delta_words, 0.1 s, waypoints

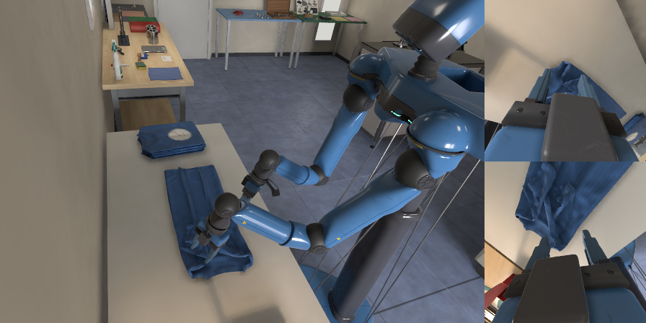R 92 867 878, -33 94 -11, 41 24 88, 66. L -47 854 630, -30 95 -3, -75 -22 63, 56. Base. Camera 1061, 6 60 80, 99 -10 0

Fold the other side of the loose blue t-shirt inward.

R right 5 down 15 near 25 tipaway 3 ccw 8 tipright 1 L left 10 down 18 away 7 tipnear 2 cw 6 tipright 2 B500500500
